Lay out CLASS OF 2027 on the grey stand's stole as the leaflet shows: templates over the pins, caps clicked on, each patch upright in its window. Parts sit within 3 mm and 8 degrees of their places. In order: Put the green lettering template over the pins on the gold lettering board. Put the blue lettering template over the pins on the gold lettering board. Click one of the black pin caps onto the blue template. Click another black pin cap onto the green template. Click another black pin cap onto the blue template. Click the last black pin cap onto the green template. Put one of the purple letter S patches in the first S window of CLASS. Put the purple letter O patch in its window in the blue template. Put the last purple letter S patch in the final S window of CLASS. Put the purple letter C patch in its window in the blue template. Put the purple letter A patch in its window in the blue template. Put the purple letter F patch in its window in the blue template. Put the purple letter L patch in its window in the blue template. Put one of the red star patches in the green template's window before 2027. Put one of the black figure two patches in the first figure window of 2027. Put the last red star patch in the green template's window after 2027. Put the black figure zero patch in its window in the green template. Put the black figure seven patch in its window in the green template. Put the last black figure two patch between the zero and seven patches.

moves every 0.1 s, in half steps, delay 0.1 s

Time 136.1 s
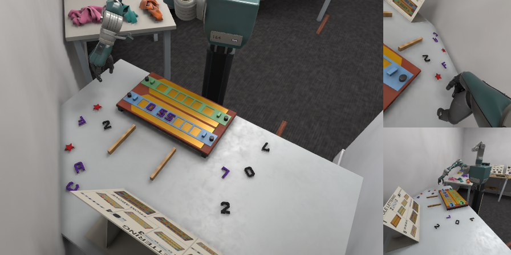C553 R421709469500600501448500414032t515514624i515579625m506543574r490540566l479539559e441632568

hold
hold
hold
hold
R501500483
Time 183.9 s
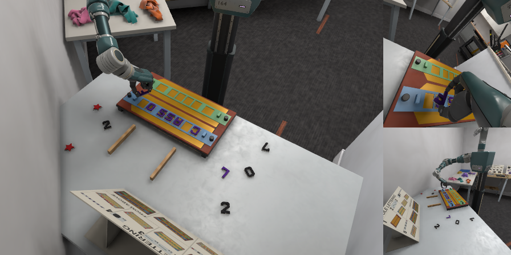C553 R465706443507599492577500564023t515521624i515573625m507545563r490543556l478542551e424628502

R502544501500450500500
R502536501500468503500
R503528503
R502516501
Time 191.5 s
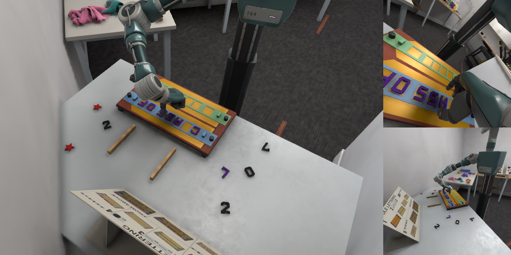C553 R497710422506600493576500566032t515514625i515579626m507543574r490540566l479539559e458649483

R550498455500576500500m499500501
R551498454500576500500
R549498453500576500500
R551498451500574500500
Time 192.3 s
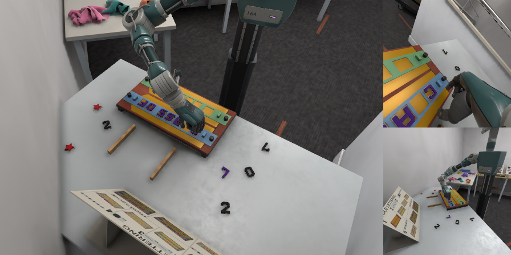C553 R516710403498600495595500467032t515514625i515579626m506543574r490540566l479539559e461654484

R549498453500576500500
R551498451500574500500
R552500452498574499500
R551498451498576499500
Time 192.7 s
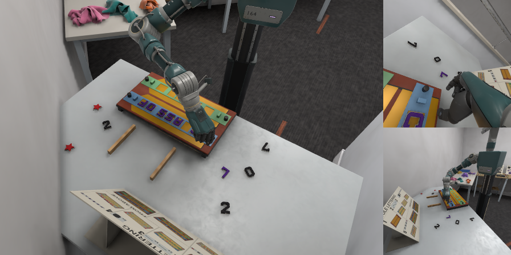C553 R527710391497600498558501419032t515514625i515579626m506543574r490540566l479539559e469664479

R549498453498576499500
R549498453498576499500
R549498453498576499500
R549500450498576499500
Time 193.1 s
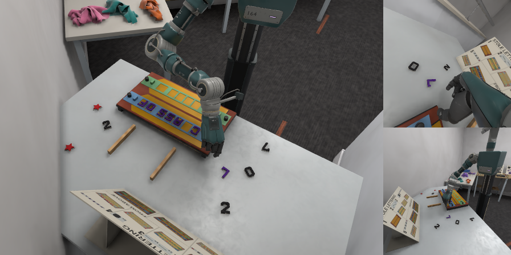C553 R537710380499600500506500400032t515514625i515579626m506543574r490540566l479539559e487677470

R548504451499576502500e608530441
R547514456499576502500e610520443
R543524460497574500500e609512450
R531538471497558500500
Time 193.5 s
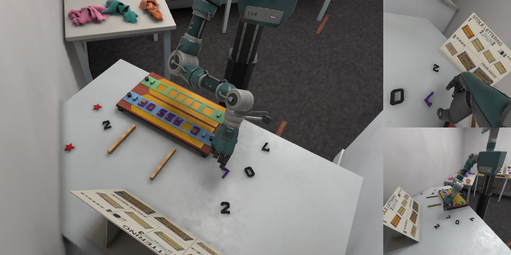C553 R546713370500600500452500412032t515514625i515579626m506543574r490540566l479539559e510682459

R518548484499538502500
R508542494499520502500
R503528500
R502514504
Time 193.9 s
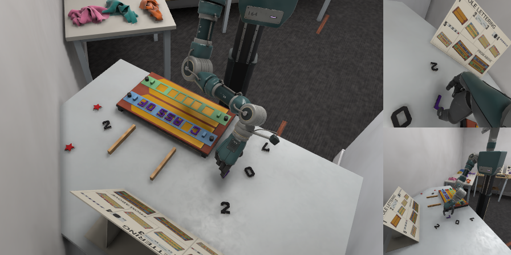C553 R549722368500600500437500422032t515514625i515579626m506543574r490540566l479539559e518683457

hold
R503500500
hold
hold
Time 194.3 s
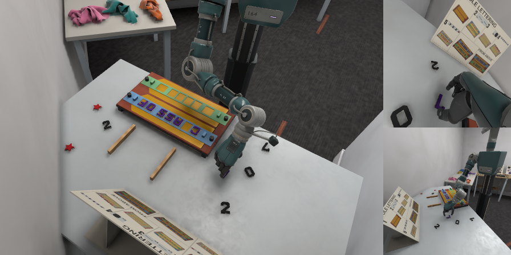C553 R549722368500600500437499422032t515514625i515579626m506543574r490540566l479539559e518683457

R503510503
R502522504501500498500
R502528504
R503526503
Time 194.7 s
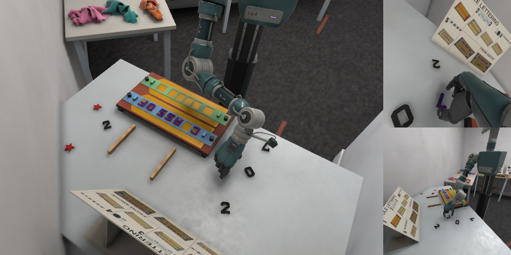C553 R549726368500600500437500422032t515514625i515579626m506543574r490540566l479539559e519683458

R503520503
R503514503
R502508501
hold
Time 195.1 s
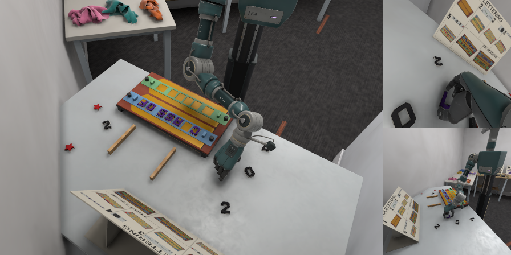C553 R549730368500600500437500422032t515514625i515579626m506543574r490540566l479539559e520684459

hold
Rt500503500i500497500
Rt500509500i500491500
Rt500503500i500497500
Rt501507499i501493499m500500498r500500499l500500499
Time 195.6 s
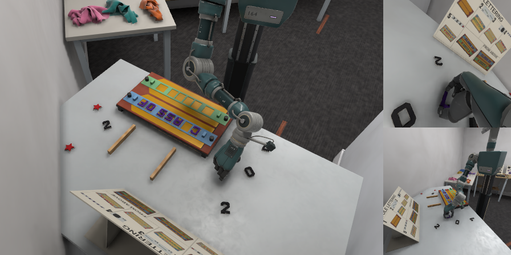C553 R549730368500600500437500422025t515519625i515574626m506543574r490540566l479539559e520684459

Rt500511498i501489498m501500497r500500497l501500497
Rt500512498i501488498m501500497
Ri501488498m500500497r500500497l501501497
Rt501512498m500500497r500500497
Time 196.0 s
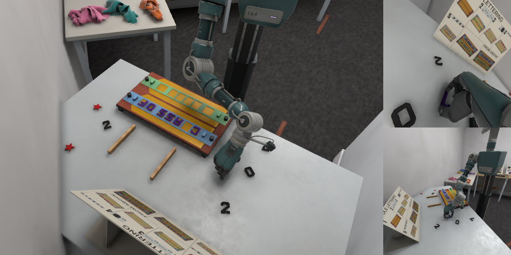C553 R549730368500600500437500422023t515520624i515572625m507543571r490540563l479539556e519684459

Rm500500497r500500497l500500498
Rm500500497r500500497l500500498
hold
R503496503m500500497r500501497l500501498
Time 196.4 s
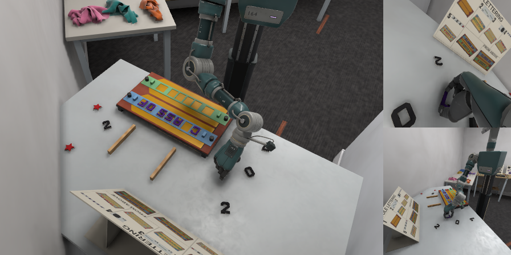C553 R549730368500600500437500422022t515520624i515572625m506544567r490540559l479540554e519684459

R503488503
R502480501m500500497l500501498
R502470501m500501498r499501499
R500460503
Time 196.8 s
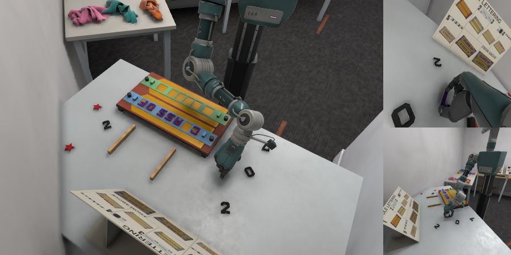C553 R549726368500600500437500422023t515520624i515572625m506544564r490541557l478541551e519684458

R495438509500498500500e482492493
R485424521t502512498r500502499e470492499
R466432547498496499500e450502523
R451454569498494496500
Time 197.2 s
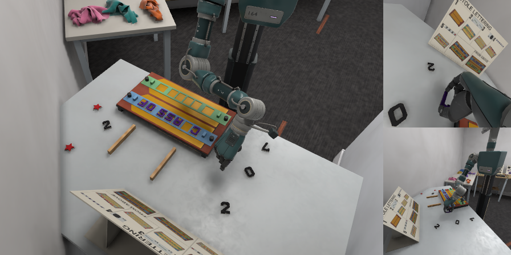C553 R545712373501600499439500421023t516520624i515572625m506544563r490543556l478541551e513683460

R438476581497492495500
R436492584497492495500
R436500587498492496500
R437500586498492496500
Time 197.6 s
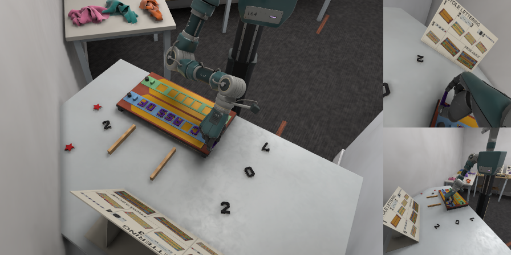C553 R531709391505600497443500418023t516520624i515572625m506544563r490543556l478541551e497685478

R436500584498492496500e419478599
R436504584498492496500e417464600
R439510580498494496500
R447518570
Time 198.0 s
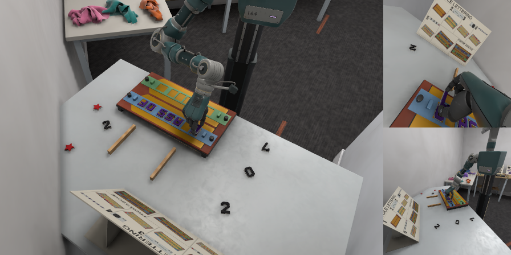C553 R519710406508600495448500415023t516520624i515572625m506544563r490543556l478541551e484681494

R466526547
R487530523500500500500
R498520506
hold
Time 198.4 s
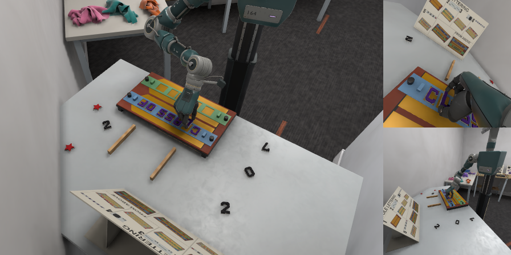C553 R513715415509599495448500414023t516520624i515572625m506544563r490543556l478541551e477675508

hold
hold
R502508501500498500500
R502518501500496500500
R500520503t500512498l500501500
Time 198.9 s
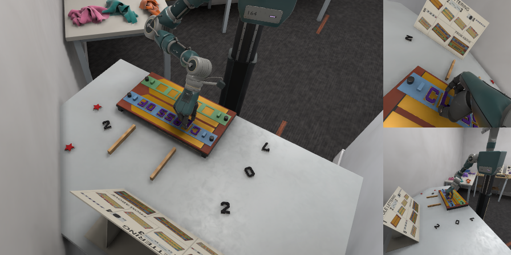C553 R512716415509599495449500414023t516520624i515572625m506544563r490543556l478541551e477675509

R502516501
hold
R503502503
R503500503
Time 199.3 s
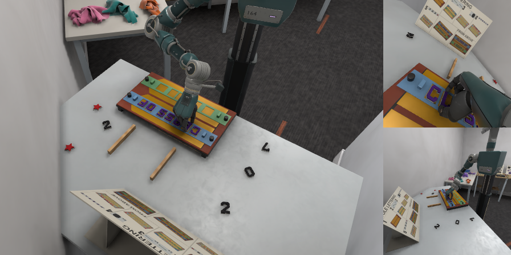C553 R512720415509599495450501413023t515521624i515572625m506544563r490544556l478542551e477675510

hold
hold
R503498503499502502500
R504498501499504502500
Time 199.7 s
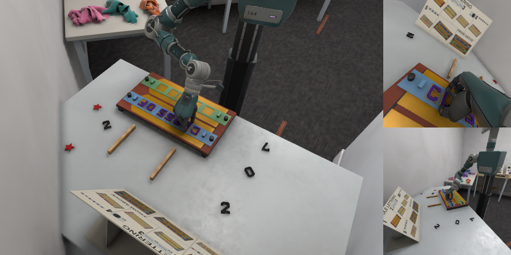C553 R512720415509599495450501413023t515521624i515572625m506544563r490544556l478542551e477675510

R504498501500504500500
R503500500
hold
hold
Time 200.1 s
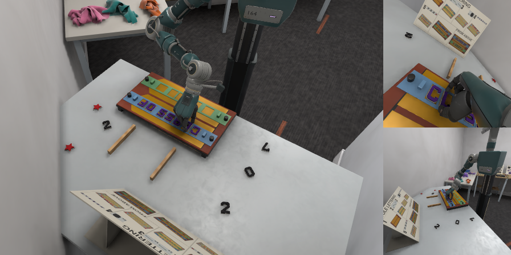C553 R513720415509599495448500415023t515521624i515572625m506544563r490544556l478542551e478676510

hold
Rt500506499i500494499
Rt500501500i500499500
Rt500499500i500501500
Rt500498500i500502500
Rt500498500i500502500
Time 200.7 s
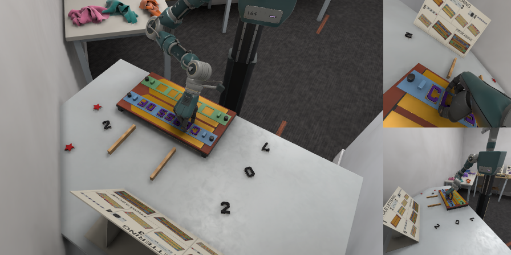C553 R513720415509599495448500415025t515519625i515574626m506544563r490544556l478542551e478676510

Rt500497500i500502500
Rt500496500i500504500m500499504r500498503l501498502
Rm500500506r500499503l500499503
Rm500500506r500498506l501498505
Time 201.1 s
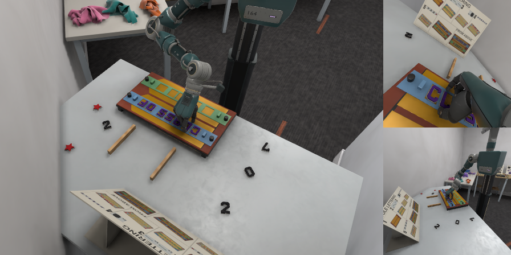C553 R513720415509599495448500415030t515515625i515578626m506544566r490542557l478541552e478676510

Rm500500506r500499504l500499504
Rm500499505
Rr500500502l500500502
Rr500500502
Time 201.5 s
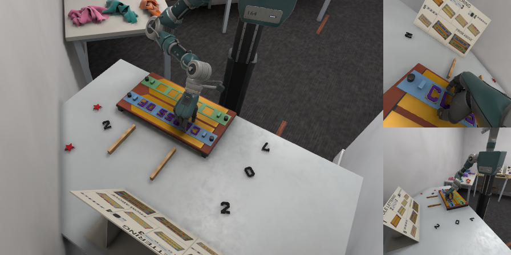C553 R513720415509599495448500415032t515514625i515579625m506543573r490541562l478540557e478676510

Rr500500502l500500502
Rr500500502
R503494503l501500501
R503486503r500499501
R498476499t500505500i500495500r500499501l501499501
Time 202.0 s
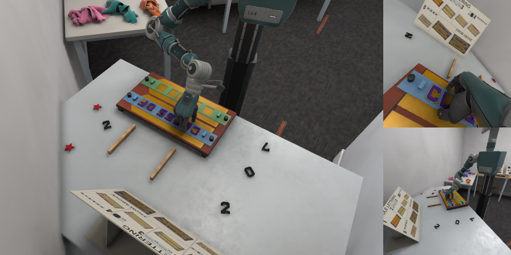C553 R513719415509599495448500415032t515514625i515579625m506543574r490541565l479540559e478676510

R492472491
R479476472500500503500t500505500i500494500
R458484447503500505500t500504500i500495500
R443496427507500511500t500504500e487490437
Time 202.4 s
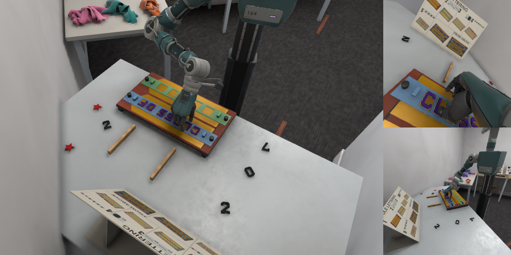C553 R509714411508600495448500415024t515519625i515573626m506543574r490540566l479539560e476675507

R435502418509500515500t501504499i501495499l500500499
R428504420510500519500t500502500i500499500
R421504429512500520500
R414506444511500522500
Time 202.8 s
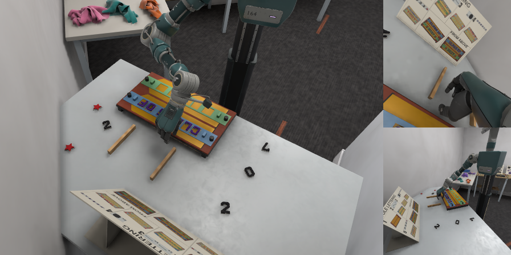C553 R491715392495600504448501415018t515523624i515570625m506543574r490540566l479539559e475673489

R406504456511500522500
R399504468511500522500
R397504477509500520500
R396504487509500520500
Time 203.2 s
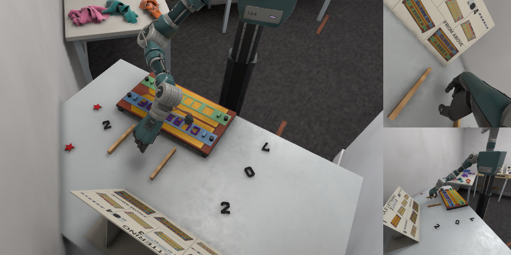C553 R471716385482598512448501415019t515523625i515570626m506543574r490540566l479539559e473670482

R396504494511500522500e481472482
R395504499512500520500
R395502502512500520500
R395504504511500522500
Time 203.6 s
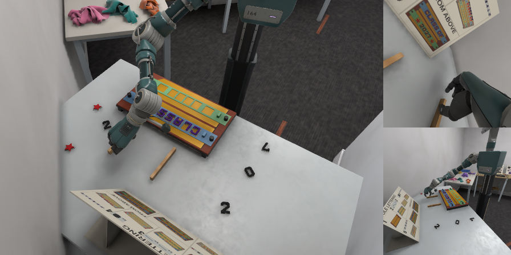C553 R448718384468592520448501415019t515523625i515570626m506543574r490540566l479539559e470664478

R396504507511500522500
R396504507511500522500
R396504507511498522500
R398506507509498518500
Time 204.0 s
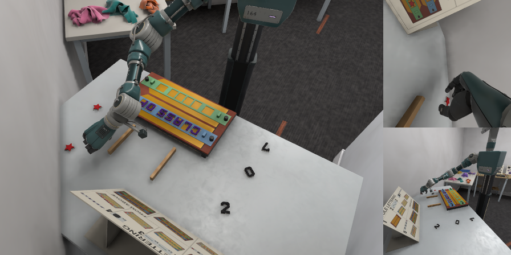C553 R421719386453583529448500414019t515523625i515570626m506543574r490540566l479539559e468660473

R404510506507500514500
R425518506504500508500
R456526503
R483522502
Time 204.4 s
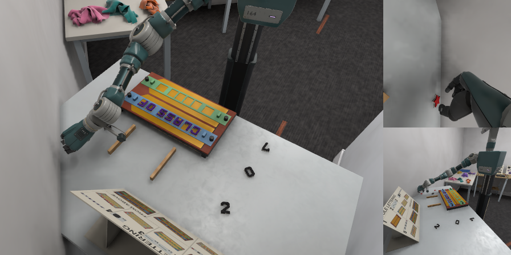C553 R404723387448579532448501414019t515523625i515570626m506543574r490540566l479539559e470658466

R499510502
hold
hold
hold
R495502509
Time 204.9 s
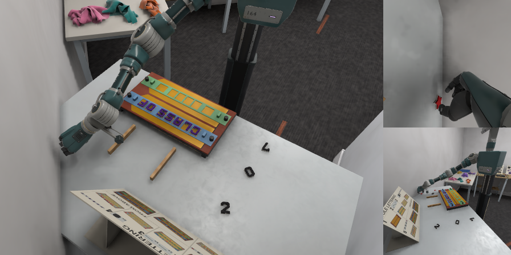C553 R403724386448579532448500414019t515523625i515570626m506543574r490540566l479539559e471658465

R489508514500502503500
R486512517
R490512515
R494514511
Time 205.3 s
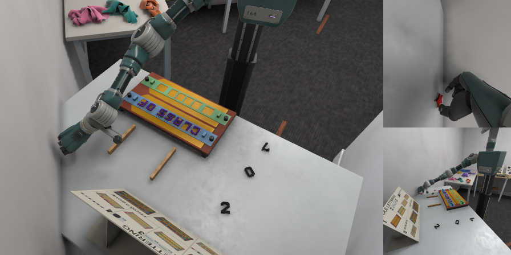C553 R401726388447578532448500415019t515523625i515570626m506543574r490540566l479539559e471658465

R501516506
R504514501
R504508501
hold
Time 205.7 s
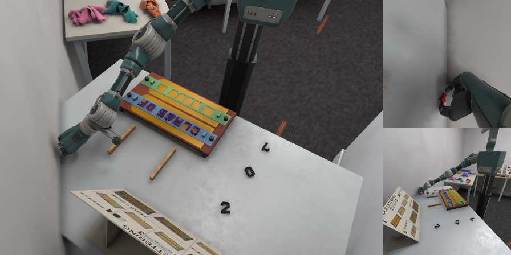C553 R400730389447578533448500415019t515523625i515570626m506543574r490540566l479539559e473659463

hold
Rt501503500i500496500
Rt500509500i500491500
Rt500505500i500494500
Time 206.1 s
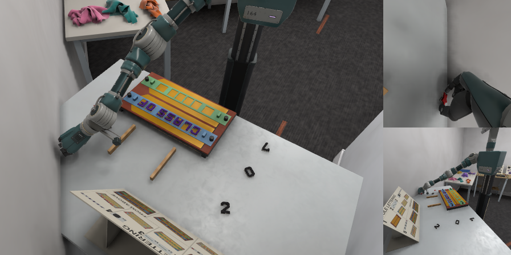C553 R400731389447578532448500415014t514526625i515567626m506543574r490540566l479539559e473659463

Rt501507498i501493498m500501499r500500498l500501499
Rt501505499m500500497r500500497l500501498
Rt501505499m500500497r500500497l500500497
Rm500500497r500500497l500500498
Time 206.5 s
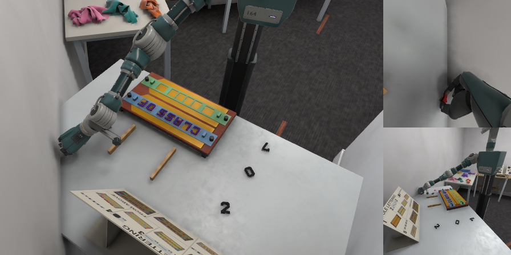C553 R400731389447578532448500415009t514529624i516563625m507543571r490540563l479539557e473659463

Rt501505499i500496500m500500497r500501498l500501498
hold
hold
hold
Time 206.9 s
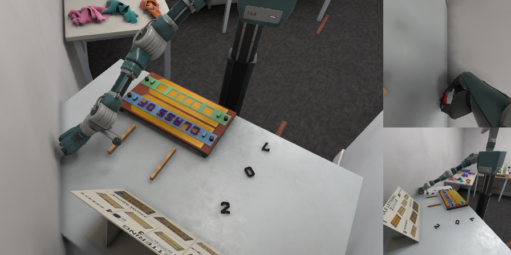C553 R400731389447578532448500415009t515529624i515563626m507543568r490541561l478540555e473659463

R503496505
hold
hold
hold
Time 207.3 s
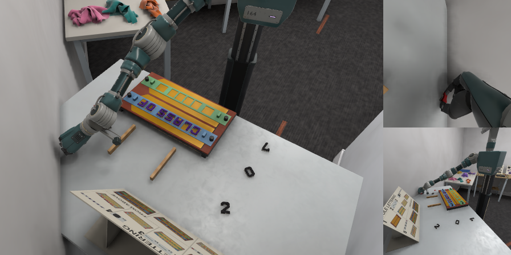C553 R400730390447578532448500415009t515529624i515563626m507543568r490541561l478541555e473659463

R512496507
R523496513
R533496522
R545496527500498500500e479508550
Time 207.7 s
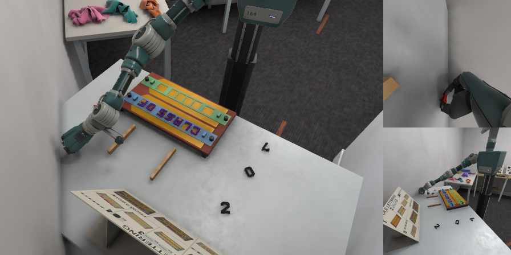C553 R403730391447578532448500415009t515529624i515563626m507543568r490541561l478541555e472660467

R553498530
R554500532500498500500
R553498530500498500500
R548498529500498500500
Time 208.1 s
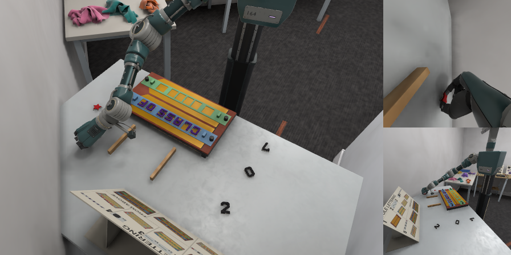C553 R414730398446578531450499414009t515529624i515563626m507543568r490541561l478541555e467662481

R536500522t500505499i501495498r500501499
R524500515t500507499i501493498m500501499r500501498l501500499
R515498507t500506499i501494499
Rt500505499i501495499
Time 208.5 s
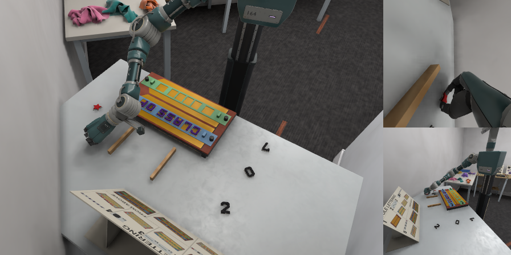C553 R420730401446578531450499413009t515530625i515563626m507544567r490542560l479541554e466663486

Rr499500500
hold
Rr500500501
R502498501500498500500
Rt500503499i500498499
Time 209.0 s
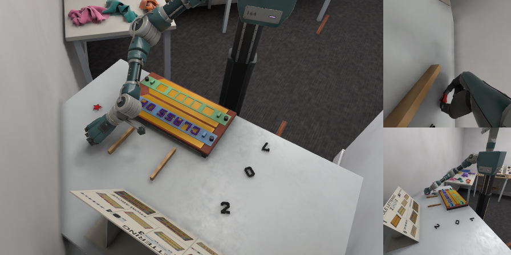C553 R420730401446578531450499413009t514529625i516563626m507544567r490541560l479541554e466663486

Rt500501500i500500501r500500499
Rt500499500i500501500
Rt500498500i500501500
Rt500497500i500502499
